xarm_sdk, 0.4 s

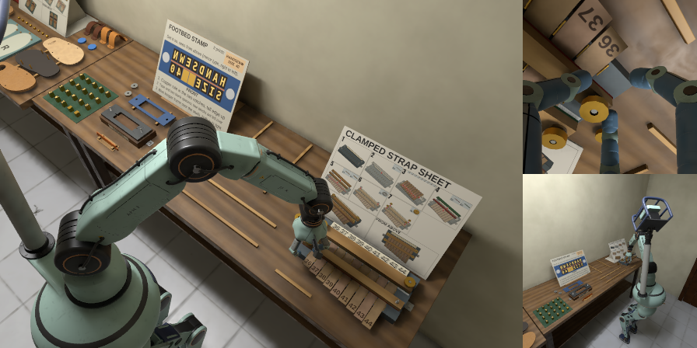R 400 -349 884, -1 0 -100, -32 95 1, 45, tips 0 -28 146, 26 14 147, -29 17 148. Base. Camera -118 -605 1954, 47 39 -79, 64 -77 0
arm.set_servo_cartesian([400.2, -349.1, 884.1, 179.7, -0.7, -161.5])
arm.set_gripper_position(267)
arm.move_thumb(0.0, -27.9, 146.1)
arm.move_index(25.9, 14.4, 146.8)
arm.move_middle(-29.0, 16.7, 147.6)
base.move(0.0, 0.0, 0.0)

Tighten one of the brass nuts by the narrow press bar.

arm.set_servo_cartesian([421.9, -345.8, 885.1, 180.4, 0.3, -156.8])
arm.set_gripper_position(239)
arm.move_thumb(0.0, -26.0, 146.7)
arm.move_index(22.9, 12.8, 146.9)
arm.move_middle(-22.3, 12.9, 146.4)
base.move(2.0, 0.3, 0.3)
